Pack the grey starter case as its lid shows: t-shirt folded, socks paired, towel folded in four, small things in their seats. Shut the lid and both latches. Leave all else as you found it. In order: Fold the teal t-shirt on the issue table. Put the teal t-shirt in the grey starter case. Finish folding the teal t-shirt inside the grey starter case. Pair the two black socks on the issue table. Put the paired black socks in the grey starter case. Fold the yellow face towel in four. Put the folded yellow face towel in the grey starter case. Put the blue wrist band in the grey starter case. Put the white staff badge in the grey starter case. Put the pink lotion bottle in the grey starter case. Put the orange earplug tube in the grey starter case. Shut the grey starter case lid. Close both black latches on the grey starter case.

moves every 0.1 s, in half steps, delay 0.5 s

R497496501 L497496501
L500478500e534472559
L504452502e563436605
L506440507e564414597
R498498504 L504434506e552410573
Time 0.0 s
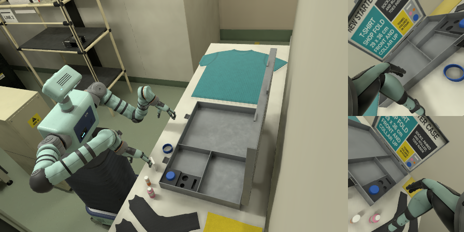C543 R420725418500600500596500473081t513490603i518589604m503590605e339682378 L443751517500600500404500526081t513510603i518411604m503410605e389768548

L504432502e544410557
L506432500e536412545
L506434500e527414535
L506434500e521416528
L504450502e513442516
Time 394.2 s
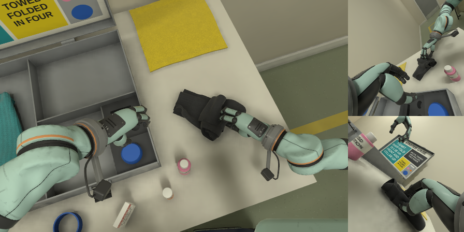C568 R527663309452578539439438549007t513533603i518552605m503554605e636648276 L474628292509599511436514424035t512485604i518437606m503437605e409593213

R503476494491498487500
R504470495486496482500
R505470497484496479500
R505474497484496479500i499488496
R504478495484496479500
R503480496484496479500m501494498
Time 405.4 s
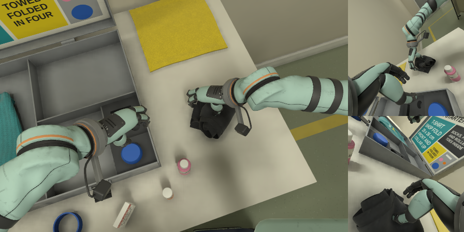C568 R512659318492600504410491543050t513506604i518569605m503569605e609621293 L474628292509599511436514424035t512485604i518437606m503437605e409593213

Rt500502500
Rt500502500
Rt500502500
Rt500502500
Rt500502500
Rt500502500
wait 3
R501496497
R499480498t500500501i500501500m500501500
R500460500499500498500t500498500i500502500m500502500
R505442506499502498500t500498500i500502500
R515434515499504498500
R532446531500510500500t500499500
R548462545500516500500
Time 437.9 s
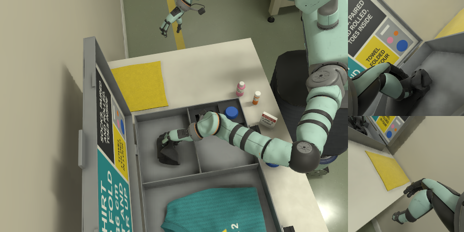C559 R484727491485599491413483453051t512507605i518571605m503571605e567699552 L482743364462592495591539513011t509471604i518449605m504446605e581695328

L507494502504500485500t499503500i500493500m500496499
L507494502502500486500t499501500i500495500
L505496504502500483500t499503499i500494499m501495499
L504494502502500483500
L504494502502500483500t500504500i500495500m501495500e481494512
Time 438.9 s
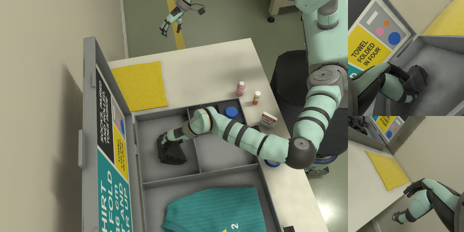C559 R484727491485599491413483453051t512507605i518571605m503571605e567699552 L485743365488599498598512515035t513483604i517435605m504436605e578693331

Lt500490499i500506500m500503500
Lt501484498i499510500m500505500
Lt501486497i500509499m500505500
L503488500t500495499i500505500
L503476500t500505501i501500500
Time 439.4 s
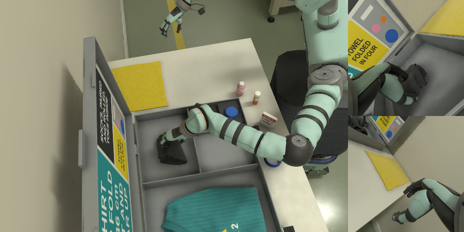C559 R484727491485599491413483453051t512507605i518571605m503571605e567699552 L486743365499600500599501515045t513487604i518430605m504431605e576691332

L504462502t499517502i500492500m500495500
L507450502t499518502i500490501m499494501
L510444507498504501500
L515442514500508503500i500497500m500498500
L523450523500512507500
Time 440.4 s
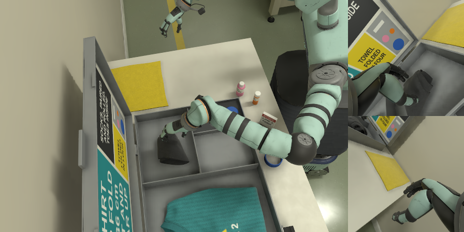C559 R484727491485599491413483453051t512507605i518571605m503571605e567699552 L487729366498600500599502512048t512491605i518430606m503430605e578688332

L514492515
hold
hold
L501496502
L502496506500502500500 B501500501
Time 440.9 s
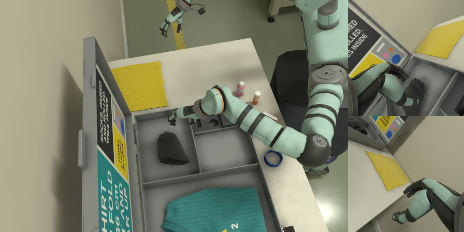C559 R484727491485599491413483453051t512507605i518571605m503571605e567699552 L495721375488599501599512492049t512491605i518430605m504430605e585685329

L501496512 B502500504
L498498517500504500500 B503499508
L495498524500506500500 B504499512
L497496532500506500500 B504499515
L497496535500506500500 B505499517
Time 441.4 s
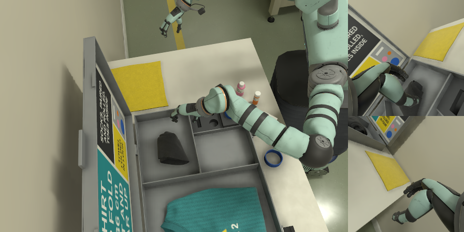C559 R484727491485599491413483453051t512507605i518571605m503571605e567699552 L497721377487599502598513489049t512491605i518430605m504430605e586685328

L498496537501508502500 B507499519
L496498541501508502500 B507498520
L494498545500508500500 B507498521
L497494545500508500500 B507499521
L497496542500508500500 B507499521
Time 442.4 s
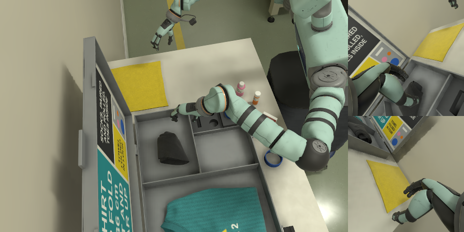C559 R474727472487599490420483443051t512507605i518571605m503571605e551699543 L497721377487599502598513489049t512491605i518430605m504430605e584687326

L501494514501502502500 B502500507
hold
hold
hold
R502500503500502500500 L497496522
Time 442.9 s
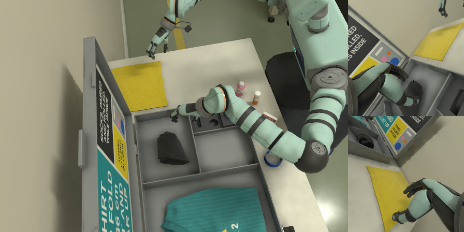C559 R470727461487599489423483438051t512507605i518571605m503571605e541699537 L497721377487599501598513489049t512491605i518430605m504430605e583687326

R501502504500506500500 L488498544500498500500
R500506507500510500500 L481498565500494500500
R499508508500512500500 L478500577500494500500
R500510510500514500500 L474500582498494501500
R502512509500516500500 L473502583498494501500
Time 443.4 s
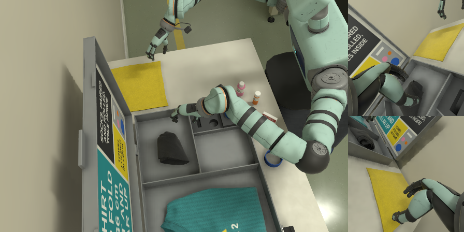C559 R470727460487599489424483438051t512507605i518571605m503571605e540699536 L497721377486599502598514489049t512491605i518430605m504430605e583687325

R500516507502518499500 L472504582500494500500
R499522506502518499500 L469508579501494502500
R499526506502520499500t500505500i500497500m500499500 L466522571500496503500t501495500i500503500m500501500
R499530506502520499500t500502500i500498500m500498501 L463536561500496503500t500498500i500502500m500502500
R498528504502516499500t500502500m500499500 L465548544501496502500t500497500i500503500
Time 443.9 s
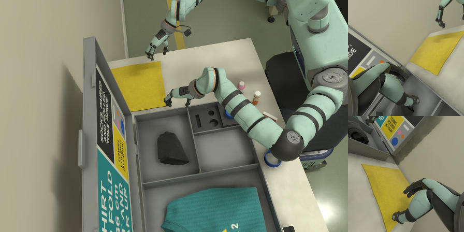C559 R469730462486599490417483446051t512507605i518571605m503571605e540699536 L490721397486599501599514494049t512491605i518430605m504430605e569688335

R497526502500514500500t501508500i500495500m500496500 L470556530501496502500t500492499i500506500m500504500e473532541
R497524500500512500500t500504500m500495500 L475560519t500496500i500504500m500504500
R497520500500510500500t500504500i500495500m500495500 L477558513t500497500m500502500
R497514500502508499500t499500500i500499500m500498500 L482546506t501492498i500506499m500504499
R500510500502506499500t500506499i500496500m500499500 L490530503t500499500i500501500m499500500
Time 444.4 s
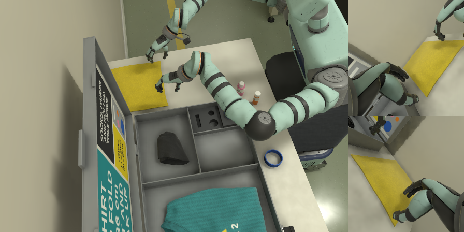C559 R468738463486599494409485462047t513510605i518569605m503570605e540700536 L480728416486599500599514499045t513489605i518432605m504431605e554691352

Rt500501500i500498500m500498500 L497514500t500494499i500505500m500503500
Rt500506499i500495499m500497499 Lt499504501i500498501m500501501
Rt500499500i500501500m500498500 L503496498500498500500i500498500
hold
Li500499500
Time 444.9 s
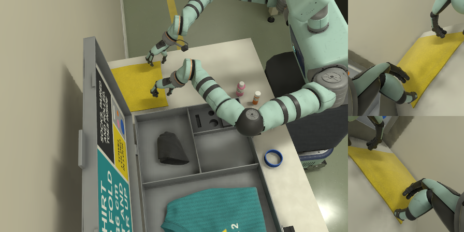C559 R466744464487599496405486471037t513515605i518564605m503565605e539703533 L473743420486599500599514500031t513481604i518439605m504436605e549699360

hold
L503496500
hold
R503496498 L503496498
hold
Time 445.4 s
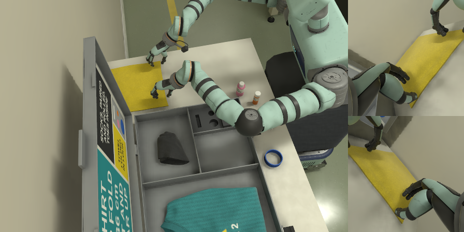C559 R467745464487599496405486472033t513517604i518563605m503562605e539704533 L473745420486599500599514501034t512484605i518437605m504437606e549701361

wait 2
R503502500 L503502500
R503508500500500497500i500499500 L503508500500500497500t500499500i500501500m500501500
R503516500501500494500 L501516502501500494500
R500518500502500493500 L501518502500500493500
R500514500 L503516500
R504508499502500496500 L502510499500500497500
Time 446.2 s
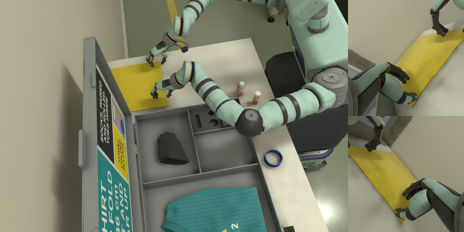C559 R467745463487599496405486472033t513517604i518563605m503562605e539704533 L473745420486599500599514501034t512484605i518437605m504437606e549701360

R504502499 L504502499500500497500
R503498500 L504498499
hold
hold
L500496500t500499500i500501500m500501500
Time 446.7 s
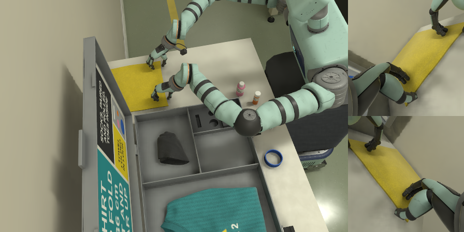C559 R467750463491600497405491472033t513517604i518562605m503562605e538705531 L473750420491600500600509501033t512483605i518438605m504438605e549703362

R500496500t500504500i500497500m500499500 Lt500497500i500503500m500503500
R499496498500500503500t501510498i500493498m500497499 L500496500500500503500t501494499i500504499m500502499
R499498498t501512498i500492498m500496499 L500496500t500498500i500502500m500502500
R499498498500500503500t501515496i500490498m500494499 L500498500500500503500t500495499i500503499m500502499
R499496498498500504500t501513496i500491498m500494499 L498496501t501491498i500506499m500504499
R500496500t501510497i500492498m500494499 L498496501500500503500t500499500i500501500m500502500
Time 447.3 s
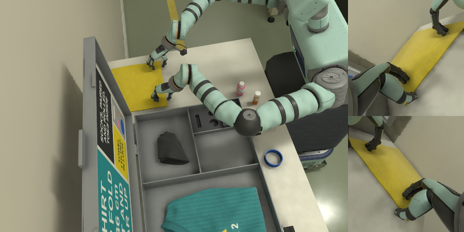C559 R467750463492600498404492472033t513517604i518562605m503562605e538706531 L473750420492600500600508501032t512483605i518439605m504439605e548703362

R500496500500500503500t500506498m500495499 L499496498501500504500t500499500
R499498498500502503500t500505499i499495499m500496500 L499498498501500504500t500493498i500504499m500502499
R499498498498500504500t500506499i499494499m500497500 L500496500501500504500t500501501i500501501m500501501
R500496500499500506500t500507498m500497499 L500496500499500506500t500500501i500503501m500504501
R500496500499500506500t501508498i500492498m500497500 L498496501499500506500t499500502i500502501
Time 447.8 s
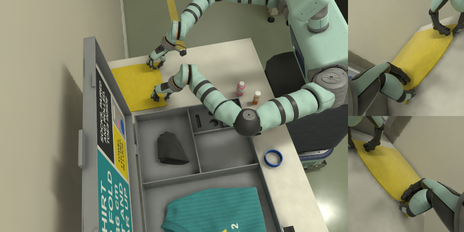C559 R466750463490599497405489472007t514533601i518550603m503556604e538706531 L472750420490599500599510501020t513476604i518444604m504442604e548703362

R500498500498500507500t501508497m500497499 L500498500499500506500i500504500m500505500
R500496500498500507500i500493498m501497500 L500498500500500507500t500496499i500504499m500502499
R499496498498500507500t501507497i500492497 L500496500500500507500t500497500i500503500m500503500
R500496497498500507500m500498500 L499496498500500507500t500495498i500503499m500502499
R502496499498500507500m500498500 L500498500499500506500t501489497i500506498m500504499
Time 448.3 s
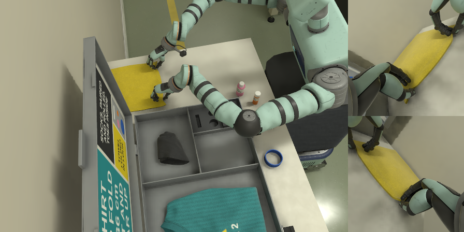C559 R465750463486599496405485472000t514537601i517548604m503549603e538707531 L471750420485599500599515501016t513474604i518446606m504446606e548704362

R500496500t501508497i499492497 L502496499500500503500t501488496i500507497m500504498
L502496499500500503500t500499501i500502501m500504501
Rm500498499
Rt502508497i499491497 Lt500500501i500502501m500504500
Lt500497501i500505500m500506500
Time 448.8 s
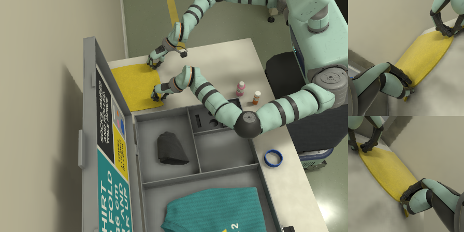C559 R464750463480598494406479472000t513539600i518545604m504546603e539708532 L470750420479598500598521501005t513469604i518452605m504450605e549705361

Li500505499
Rt502509496i499491496m500497499 Lt500494500i500506499m500507499
Rt502508497m500498500 Lt500493498i500502499m500504498
R502496499502500499500t502507498i499492497 L501496502500500497500t500494498i499501499m500502498
R502492499502500493500t502506498i499493497 L501492502500500493500i499501500m500501499
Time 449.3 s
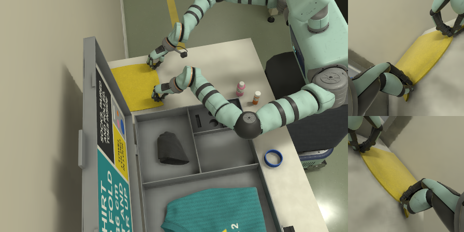C559 R463750463479598494406478473000t512540601i518545604m504545603e539709533 L470750420478597500597522501000t513466604i518455606m504454606e549705361

R500490500503500488500t502503499i499495498m500500501 L500490500502500489500t501502499i500494501m500495500
R500490500505500486500t501497501i500499499m500502501 L499490498502500486500t501501499i500497500m500498500
R500490500503500488500t501489502i500506500m500507501 L500490500500500487500t500505499i500495500m500494500e493486518
R500490500504500489500t500492502i500504501m500504501 L500490500499500488500t500502500i500498500m500498500
R502490499504500492500t500489502i500508501m500507501 L502490499500500490500t500506500i500495500m500494500
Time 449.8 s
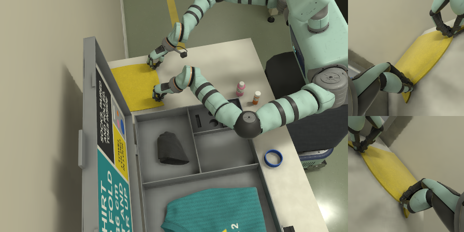C559 R463750462480598494406479472000t512540602i518545605m504544603e539709532 L470750420479598500598521501000t512465605i518458605m503459605e549705361

R502494499502500493500t500495501i500503501m500503501 L500492500500500493500t500502500i500499499m500498500
R500494500501500494500t500492500i500506500m500507500 L500494500501500494500t500506500i500494500m500493500
R500494500501500494500t500499500i500501500m500501500 L500494500501500494500t500501500i500498500m500498500
R499494498502500496500t500494500i500505500m500505500 L500494500499500496500t500506500i500494500m500494500
R499494498502500496500t500499500i500501500m500501500 L499494498499500496500t500502500i500499500m500499500
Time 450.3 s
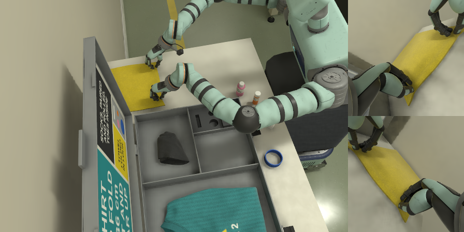C559 R463748462492600498404491472006t513531604i518549605m504549605e537705528 L469748420491600500600509501003t512468604i518453606m503454605e548702364

R500494500t500493500i500507500m500506500 Lt500507500i500494500m500494500
R500494500502500499500t500499500i500501500m500501500 L500496500500500497500t500501500i500499500m500499500
R500496500t500494500i500505500m500505500 L500496500t500506500i500494500m500494500
Rm500504500 L500496500t500507500i500493500m500493500
R502496499 Li500494500m500494500
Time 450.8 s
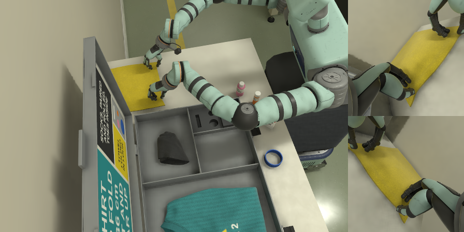C559 R462748462497600499404497472020t512523604i518556605m504556605e536704525 L469748420497600500600503501015t512474604i518447605m503447605e547701366

L503496500
hold
hold
R499498498 L497496500
R495498496 L492498499
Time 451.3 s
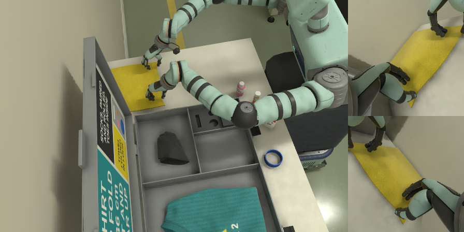C559 R462747462498600500404498472032t512517604i518561605m504562605e536704524 L468747420499600500600501501030t512482604i518439605m503439605e546701368

R490498497 L489498498
R489500498 L487500500
R492504496500500500500 L490504500
R495508496 L494508499
R499508498500500500500 L499508498
R503506500 L502508499500500500500
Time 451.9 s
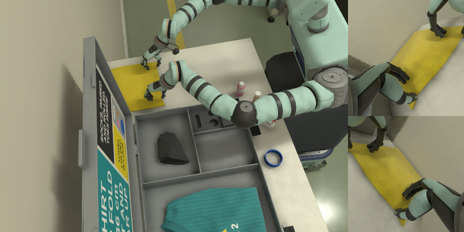C559 R461747462498600500404498472033t512516604i518562605m504562605e536704523 L467747420499600500600501501034t512484604i518438605m503438605e546701369

R503502500
R503500500 L503498500
Re498498491 Lt501500500
hold
Ri500501500
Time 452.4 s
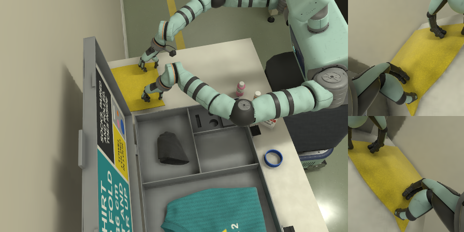C559 R458750461499600500404499472033t512516604i518562605m504562605e535706520 L464750420499600500600501501034t512484604i518438605m503438605e545703371

hold
hold
Rt501501500i500499500m500499500 Lt500499500i500501500m500501500
hold
Rt501506499i500496499m500498499 Lt500494499i500504499m500502499
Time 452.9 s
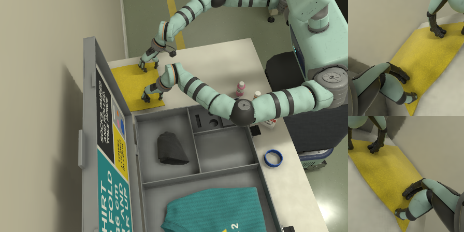C559 R458750461499600500404499472033t512516604i518562605m504562605e535705519 L464750420499600500600501501034t513484604i518438605m503438605e545703371

Rt501510499i500494499m500497499 Lt501490498i500506499m500503499
Rt501515497i500491498m500495499 Lt501485497i500509498m500505499
Rt501516496i499489498m500494499 Lt501484496i499510498m500506499
Rt501513496i499490498m500494499 Lt501488497i499509498m500505499
Rt500506499i500494499 Lt500494499m500504500
Rm500496500 Lt500497500i500504500m500504500
Rt499500500i500497499m500498500 Lt500500501i500502500m500502500
R503496500500500497500t499502499i500496499m500497500 L503496500t500499500i500503500m500502500
Rt499500500i500498500 Lt499501501i500501500
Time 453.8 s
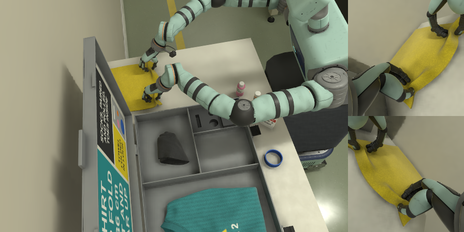C559 R458750461499600500404499472012t514531602i518553604m504557604e535705519 L464750420499600500600501501012t514469602i518447604m503443604e545703371

R504496499500500500500t500506499i500495499m500496500 Li500502500
Rt500509497i500493498m500495499
R503498500t500511496i500492497 L503496500499500498500t500495499i500505499m500503500
Ri499491497m500495498 Lt501492497i500506498
Rt500510496 Lt501489496i500508497m501505499
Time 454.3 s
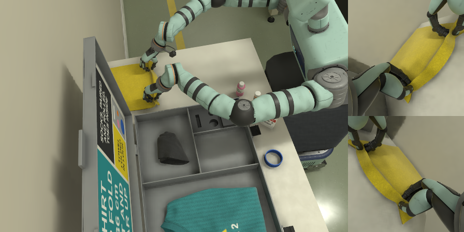C559 R458750461500600500404500472006t514533602i517550604m503553604e535705519 L464750420499600500600501501005t514466602i517451604m503448604e545703371

Rt500511496 Lt501488495i500509497
Ri500491497m501495498 Lm500504499
Lt501487495i500510497
R503496500i500490497 Lm500504499
Lt501486495i499510496
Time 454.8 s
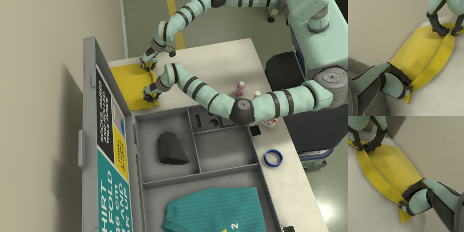C559 R458750461500600500404500472004t515534602i518549604m503551604e535705519 L464750420500600499600500501003t514467603i517452604m503450604e545703372

Rt500512495 Lt501486494m500504498
Ri499490496m500495498 Lt501485494i499511495
Lm500504498
L504496499
Li499511496
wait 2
R507490502 L506488501501500502500
R511480504500500503500 L510480503501500504500m501504499
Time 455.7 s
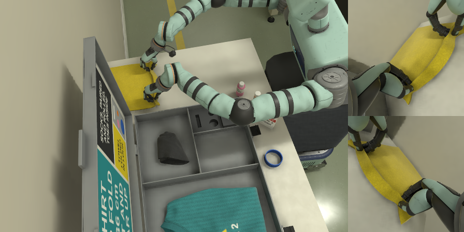C559 R458750461500600500404500472003t514533602i517548605m504550604e535705519 L464750420500600499600500501001t514466603i518452605m503453604e545703372

R515472504499500506500 L516474505
R519468505499500506500 L521470504501500504500i500512495m500505498
R524470509498500504500 L525470506501500504500
R527474512 L528472511500500503500
R528478514500500503500 L530476513500500503500
R529480515500500503500 L531482514500500503500
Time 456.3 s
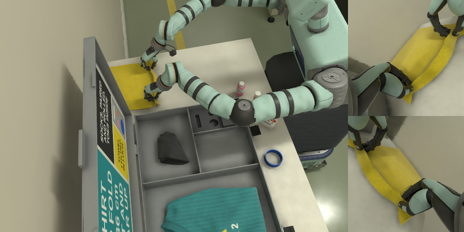C559 R459749461499600500404499472003t514533602i517548605m504550604e535704521 L464748420498600500600502501001t513466603i517452605m503453604e546702371

R530484517498500501500 L530484517
R532486519498500501500 L530486517
R530488520 L532488519498500501500
R530490520 L529490518
R525494516 L522494513500500500500
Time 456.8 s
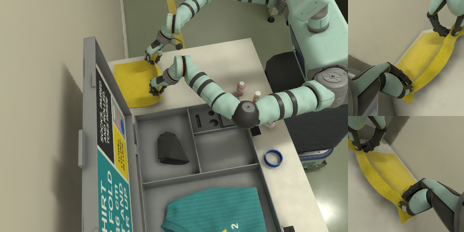C559 R464742464495600499404494472003t514533602i517548605m504550604e537701529 L471742423495600500600505501001t514466603i517452605m503453604e547698366

R516496511 L517496510
R508498504
hold
hold
hold
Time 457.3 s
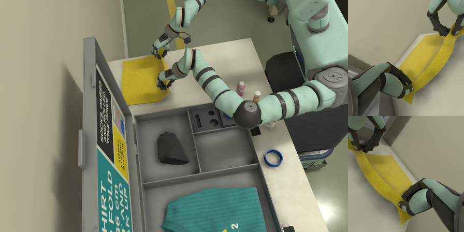C559 R472739469493600498404493472003t514534602i517548605m504550604e541699538 L478739427493600499600507501001t514466603i517452605m503453604e548696365

R515494506 L515496506
R525492513 L528494514
R537492519 L539492521e500488503
R547490522500500497500e517486530 L545490523500500497500
R550490523502500496500 L550490523501500494500
R551490521502500496500 L553490520
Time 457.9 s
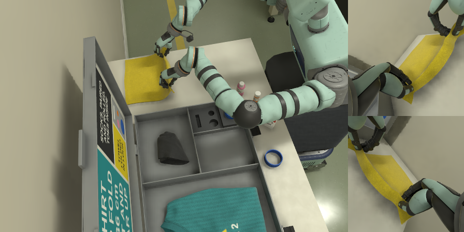C559 R474739470494600498404493472003t514534602i517548605m504550604e542698540 L480739429493600499600507501001t514466603i517452605m503453604e548695365

R553492517501500494500 L553492517499500496500
R552492513502500493500 L551492514501500494500
R554492512502500493500 L552492513501500492500
R554492509502500493500 L554492509500500493500
R553490507503500490500 L553490507500500493500
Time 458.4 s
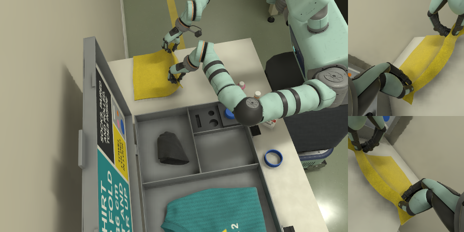C559 R484737476494600498404494472003t514534602i517548605m504550604e547695548 L490737434494600500600506501001t514466603i517452605m503453604e548691365

R553490507503500490500 L553492507500500490500
R553490507503500490500 L553490507500500490500
R553490507504500489500 L554490509500500490500
R553490507504500489500 L554490509500500487500
R552490506503500488500 L550490507500502487500
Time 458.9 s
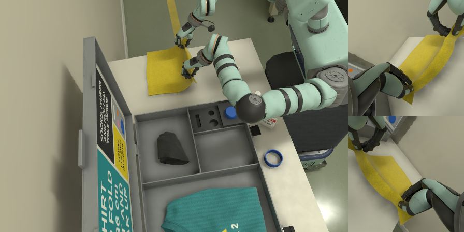C559 R499736480499600500404499472003t514533602i517548605m504550604e553692555 L505736438499600500600501501001t514466603i517452605m503453604e549687365

R541490504502500489500 L539490505500502490500
R530492503502500493500t500513495 L528492504500500493500
R516496501502500496500 L516496501
Rm500495498 L507496500500500497500
hold
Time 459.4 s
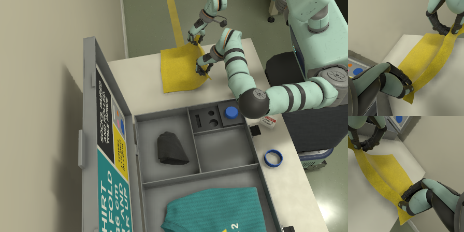C559 R513734482507600502404508472003t514533602i517548604m504550604e557687558 L520734440508600500600492501001t514466603i517452605m503454604e550681366

hold
R496492498502500496500i500490496 L493494498500500497500
R489490498502500493500 L484492499501500494500
R479490499503500490500 L476492501500500490500
R473490501504500489500 L470490500500500487500
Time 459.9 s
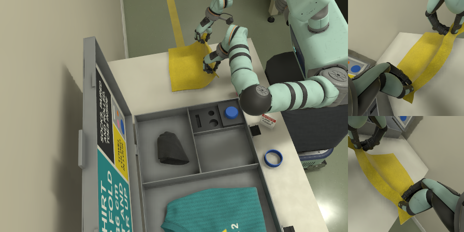C559 R520733483513599504405514472003t514533603i517548604m504550604e559685560 L526733441514599500599486501001t514466603i517453605m503454604e551678367

R471492502503500488500 L467492500500500487500
R472494499503500488500 L466494498500500487500
R472494499505500486500 L466494498502500486500
R472496499505500486500 L468496497502500486500
R472500499505500486500 L468502497501500484500
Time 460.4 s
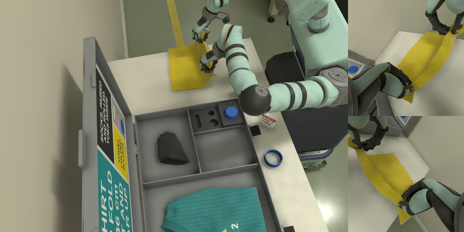C559 R517732483518598505406519472003t514533603i518548604m503549604e557685558 L523732441519598500598481501001t514466603i517453605m503454604e550679367

R472504499506500485500 L467504500501500484500
R472508499506500485500 L469506499500500487500
R473510498505500486500 L470510497499500486500
R475510497505500486500 L470512497501500484500
R476512498505500486500 L473514498502500486500
